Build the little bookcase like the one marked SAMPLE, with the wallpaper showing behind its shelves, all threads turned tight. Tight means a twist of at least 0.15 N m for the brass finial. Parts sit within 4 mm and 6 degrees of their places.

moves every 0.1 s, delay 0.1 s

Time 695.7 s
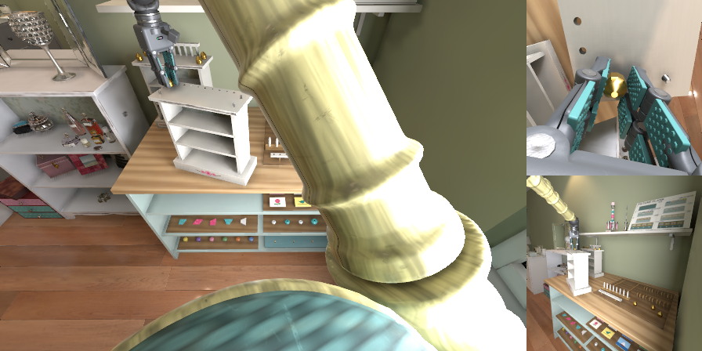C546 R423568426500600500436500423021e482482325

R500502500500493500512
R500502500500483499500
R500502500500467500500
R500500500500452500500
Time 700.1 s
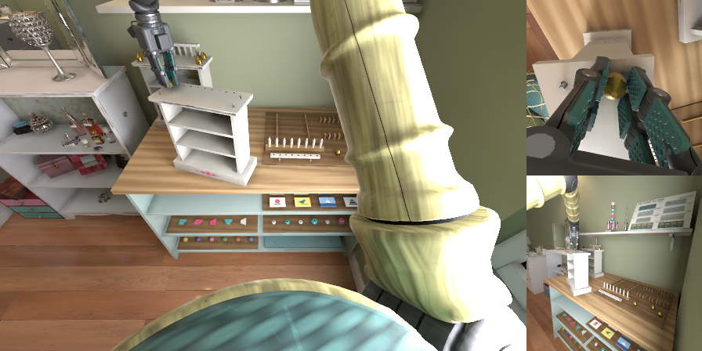C546 R423569426500600499571501570021e518491355

R500501500500555499500
R500501500500556500500
R499502500500555499500e481491482
R500502500500555499500
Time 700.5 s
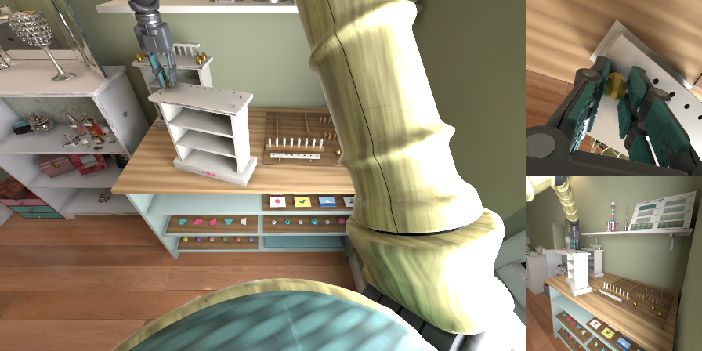C546 R423569426500600500600500494021e511485347

R500502500500555499500
R500502500501556499500e477494480
R500502500501555499500
R500502500500555499500
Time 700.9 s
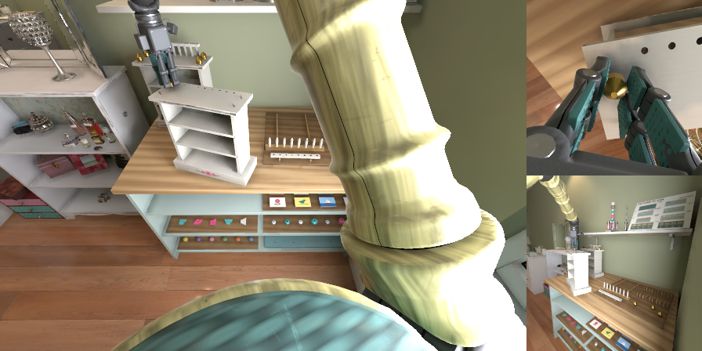C546 R423569426500600500563500422021e502482339

R500502500500556499500
R500502500500556499500e475500482
R500503500500555499500
R500503500500554499500
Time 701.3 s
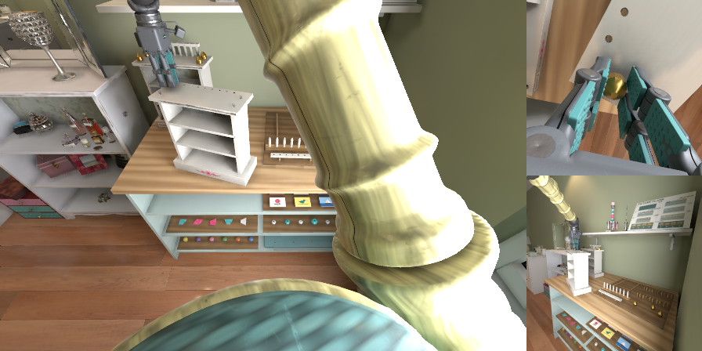C546 R423569426500600500484500401021e491481331

R500503500501540499500
R500503500501524499500
R500502500500511500500
hold
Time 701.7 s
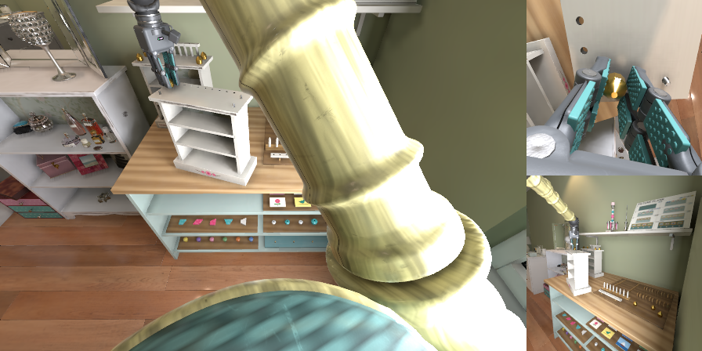C546 R423569426500600500437500422021e483482325

hold
R500502500500493499512e505499505
R500502500500483500500
R500502500500467500500
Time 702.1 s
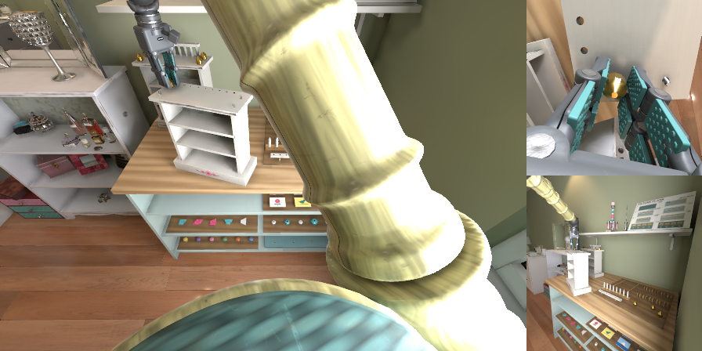C546 R423569426501600500441501419027e483482326

R500500499500452500500
R499499499499445500500
R500500500499445500500e527500520
R500500500500445501500
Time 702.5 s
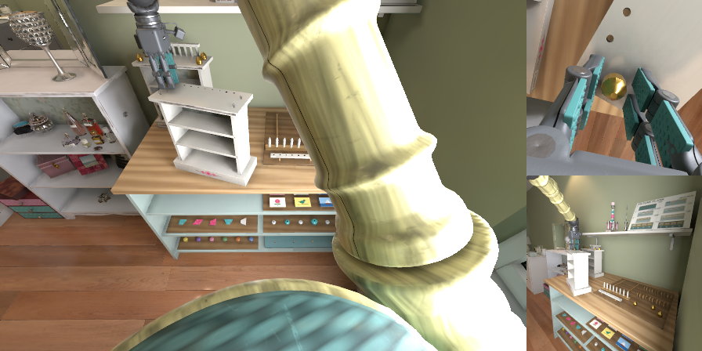C546 R423569426501600500508500400033e491481331

R500499500500445501500
R500498499500444500500
R500500500499445500500e524507521
R500501500499445500500
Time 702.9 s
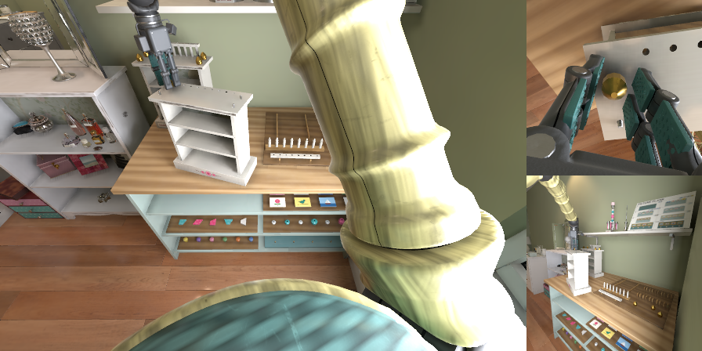C546 R423569426500600500573500431033e501482339

R500500500500445500500
R499499499500445500500e521510519
R499499499500445500500
R501500501499444501500
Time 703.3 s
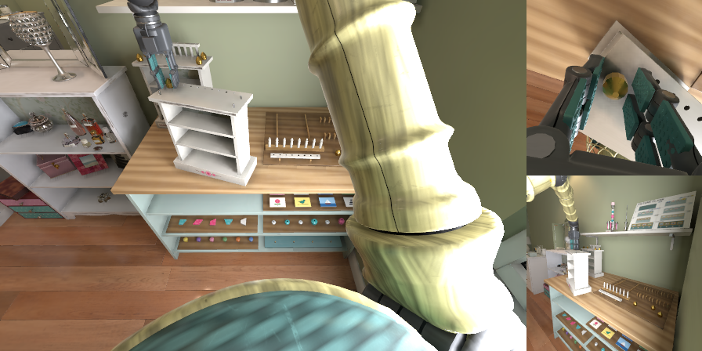C546 R423569426501600500598499517033e511486348

R500500500499444500500
R499499499500445500500e516514517
R499499499500445500500
R501500500500445500500
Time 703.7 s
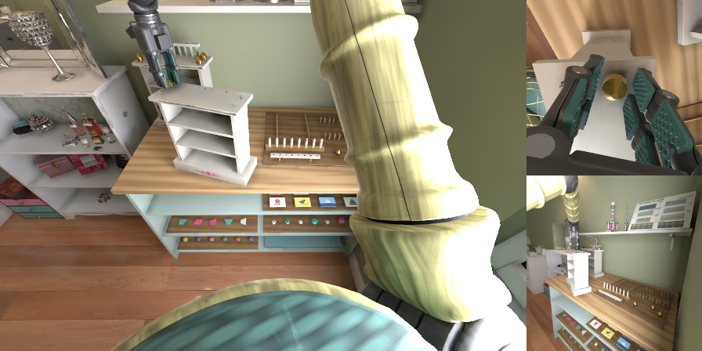C546 R423569426501600500553500585033e518491355

R500500500500445500500e514516516
R500500499500445500500
R500500500499445500500
R500500500499445500500
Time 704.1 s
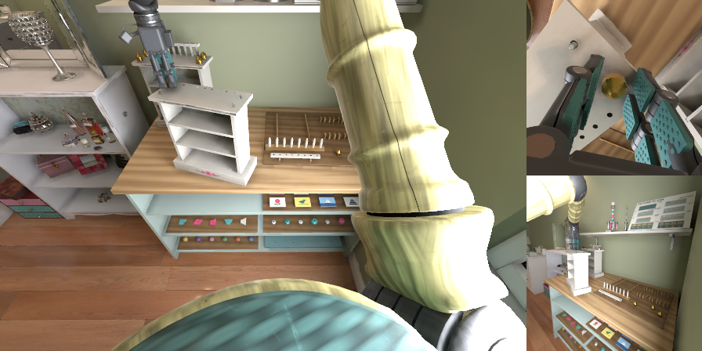C546 R423569426501600500472500596033e524497362

R499500500500445500500e509516513
R500500500500445500500
R500500500500447500500
R500500499500448500500e507515510
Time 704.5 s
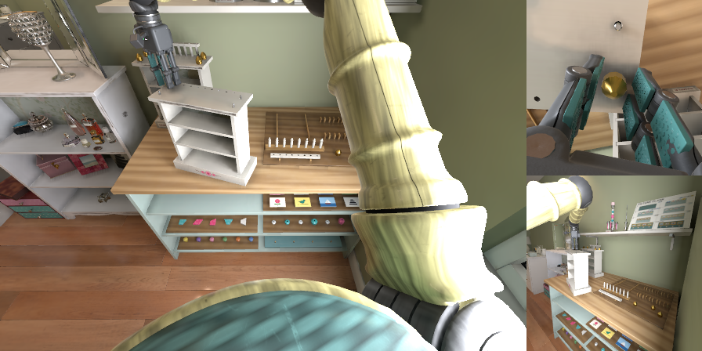C546 R423569426501600500411501545033e527504367

R499499499500449500484
R500500500500466500500
R500499500500489500500
R500500499500517500500
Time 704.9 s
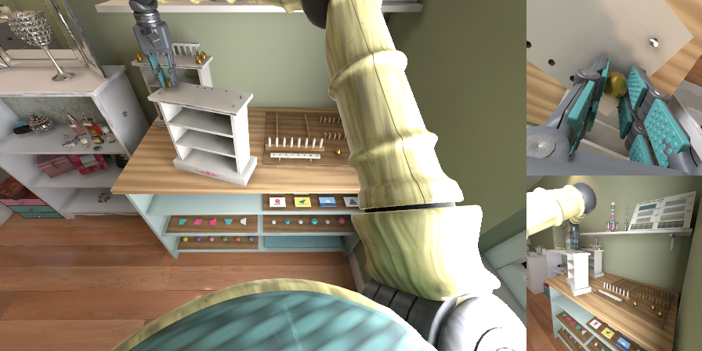C546 R423569426501600500401501487021e530509370

R500500499500540500500e497492495
R499500499500550500500
R499500500500553500500
R499500499500554500500
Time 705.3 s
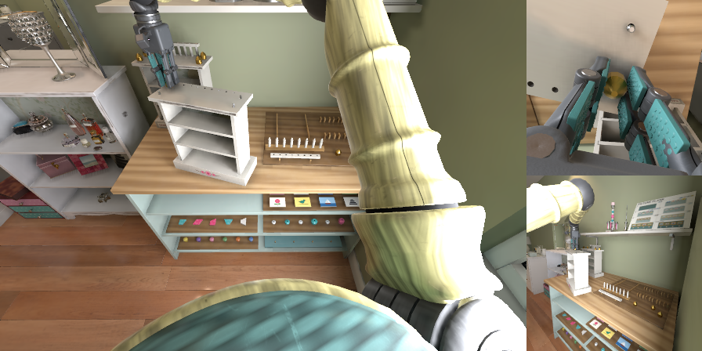C546 R423569426500600500410500544021e528506368

R500500499500554500500e494486489
R500500500500555500500
R500501500500555500500e491486488
R499501499500555499500
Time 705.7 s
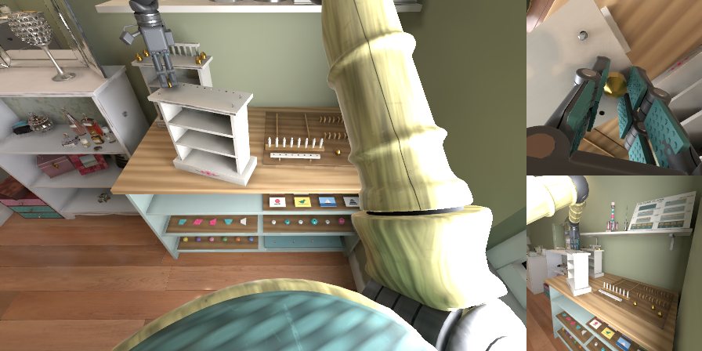C546 R423569426500600500471500596021e525499363

R499501500500556499500e488486486
R500501500500555500500
R500501500500555500500
R500501500500555499500e485487484
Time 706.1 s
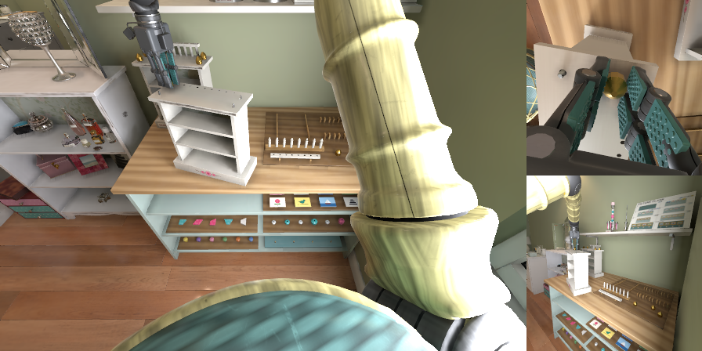C546 R423569426500600500551501586021e520493357

R499501500500556499500
R500501500500556499500
R500501500501555499500e482489482
R500502500501555499500
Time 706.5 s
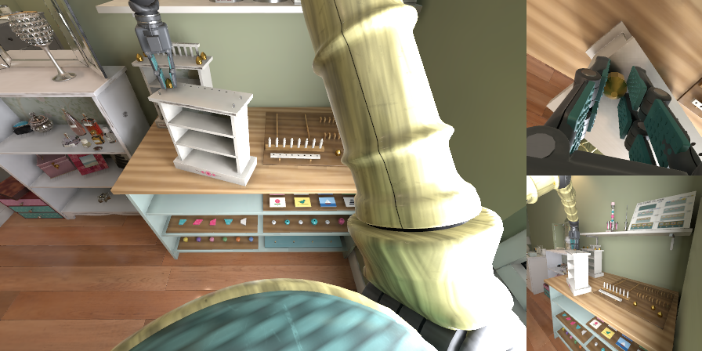C546 R423569426500600499596500529021e513487350

R500502500500555500500
R500502500500555500500
R500502500500555499500e478494482
R500502500500556499500
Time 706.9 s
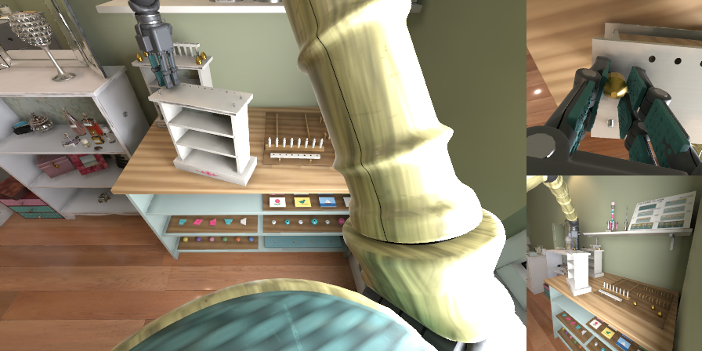C546 R423569426500600500580500440021e505483342

R500502500500555499500
R500502500500555499500
R500502500500556499500e476500483
R500503500500556499500
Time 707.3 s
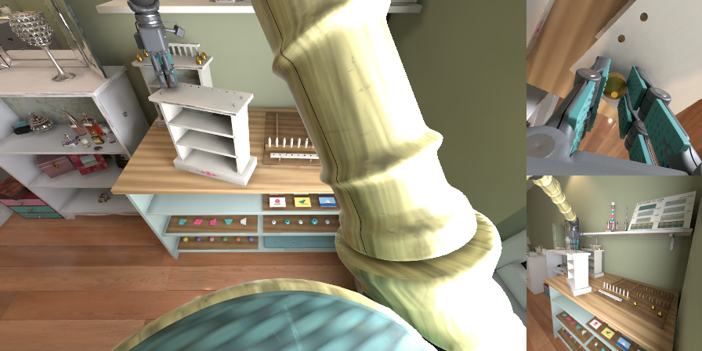C546 R423569426500600500520500402021e494481334

R500503500500555500500
R500503500500544499500
R500503500500527499500
R500502500501513499500
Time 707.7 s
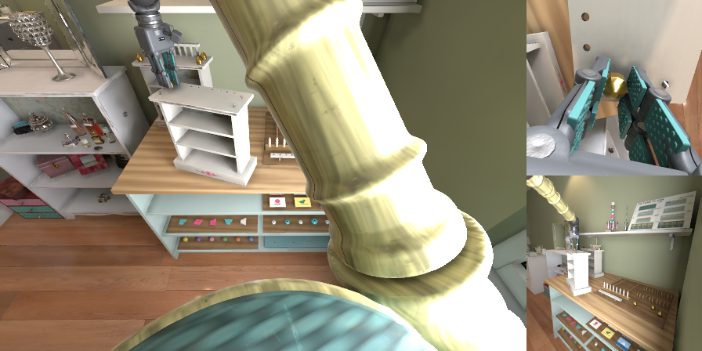C546 R423569426500600499442500419021e485482327

hold
hold
R500502500500498500512
R500502500500493500500
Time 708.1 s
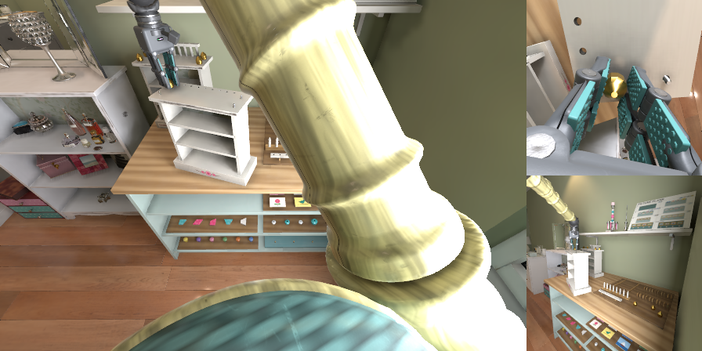C546 R423569426500600500436500423021e483482325

R500502500500484500500
R499500499500468500500e517498512
R500499499500453500500
R501499500499446500500
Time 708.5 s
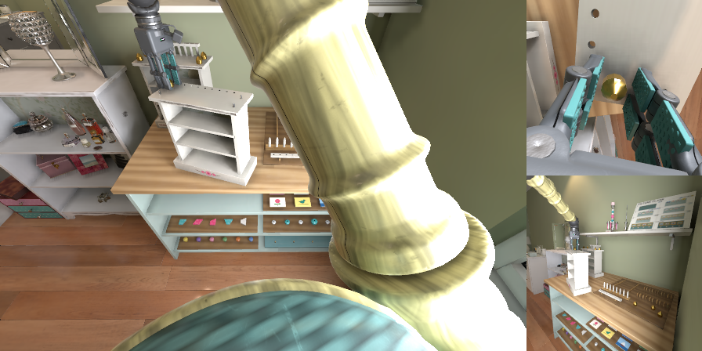C546 R423569426500600500467500406033e486482328

R500500500499445500500
R499500500500445501500
R499499500500445501500e526502520
R500498499500446500500
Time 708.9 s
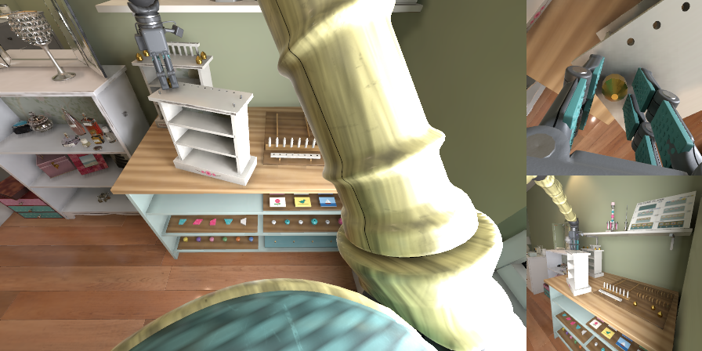C546 R423569426500600500547500412033e497481335

R500500500500446500500
R499500499499445500500e523508521
R500499500499445500500
R501500501500446501500
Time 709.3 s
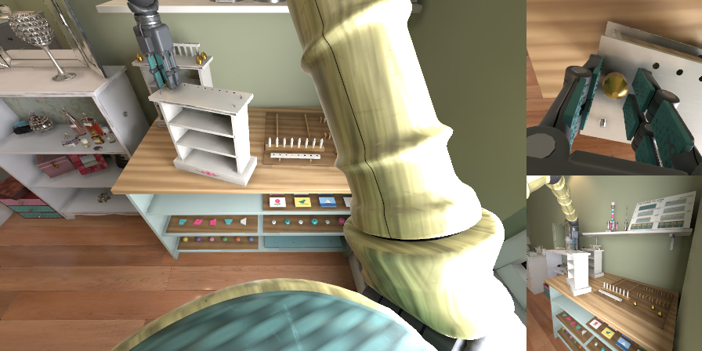C546 R423569426501600500597499475033e507484344

R500500499500446501500e520511518
R499499499500446500500
R500500500500445500500
R500500500500445500500e516514518
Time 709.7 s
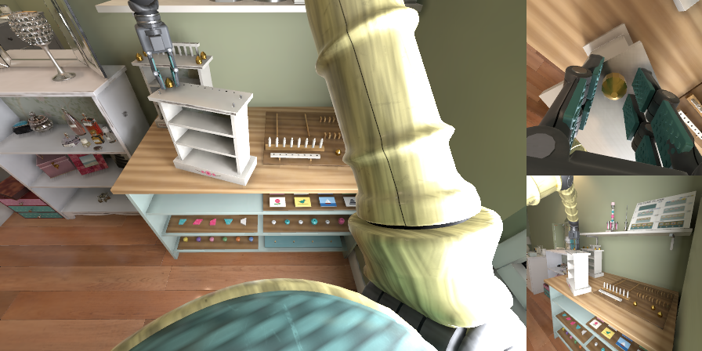C546 R423569426500600500584500554033e515488352

R500499500500446500500
R500500500500446500500
R499500499500445500500e513515516
R499500499500445500500
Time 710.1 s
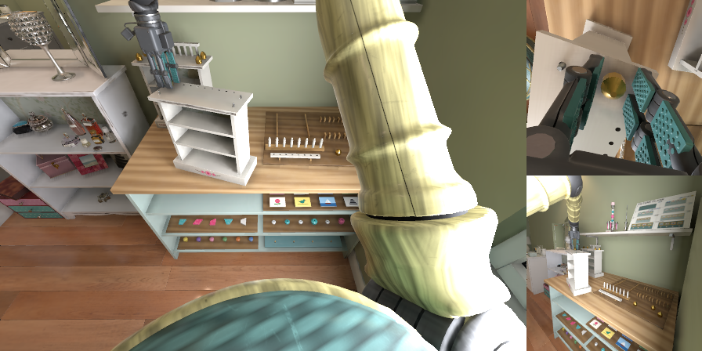C546 R423569426500600500517500598033e521494358

R500500500500445500500
R500500500500445500500e509516513
R500499499500445500500
R500500500500446500500
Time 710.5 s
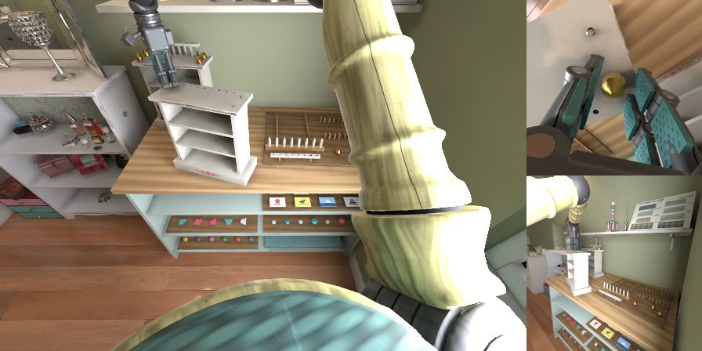C546 R423569426500600500439500579033e526500365

R500500500500445500500e507516512
R500500500500446500500
R500500500500449500484
R499500499500469500500e502509506
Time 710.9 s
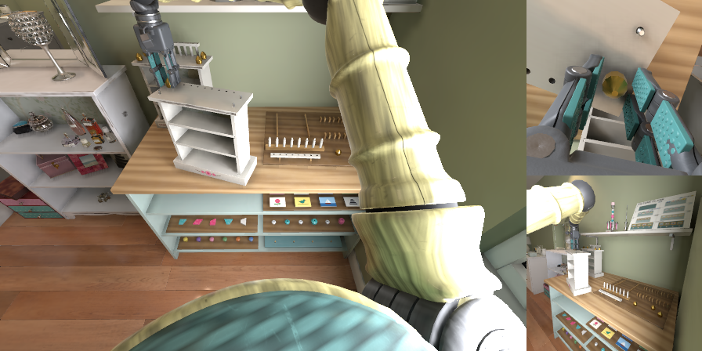C546 R423569426500600500400500510033e529507369

R499499499500494500500
R500500500500523500500
R500500500500544500500e495489493
R500500499500553500496
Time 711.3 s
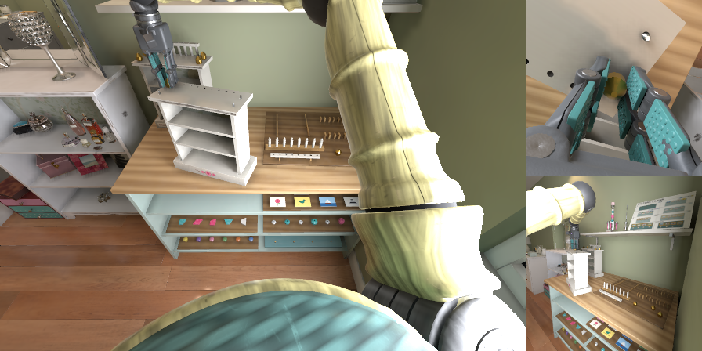C546 R423569426500600500401500515021e530508370

R500500500500555500500
R500500500500554499500e492487490
R500501500500554499500
R500501500500554500500
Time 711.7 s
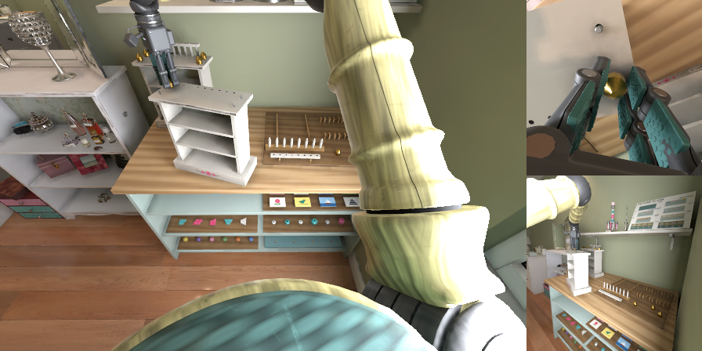C546 R423569426500600500444500583021e527502366

R500501499500554500500e490486487
R500501500500554500500
R499501500500554499500
R499501500500554499500e487487487
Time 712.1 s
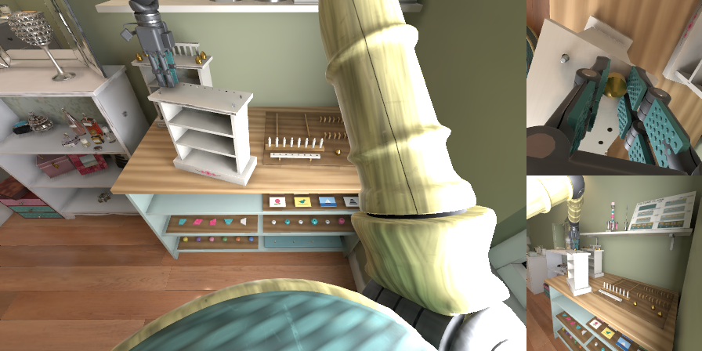C546 R423569426500600500522500598021e523495360

R499501500500554500500
R500501500500554500500
R500501499500554499500
R499502499500554499500e483489483
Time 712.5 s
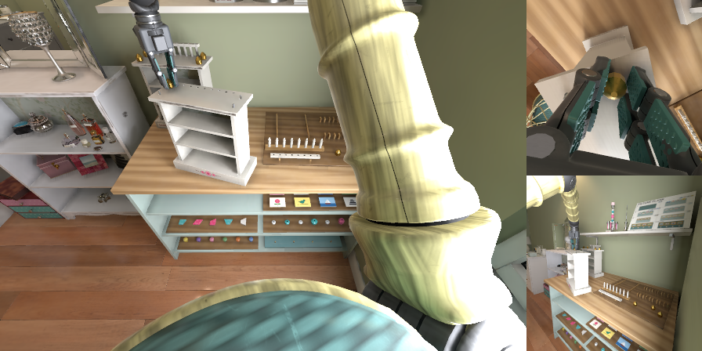C546 R423569426500600500586500551021e517490354

R500502500501554499500
R500502500500554499500
R500502499500555499500e481491482
R500502500500554499500
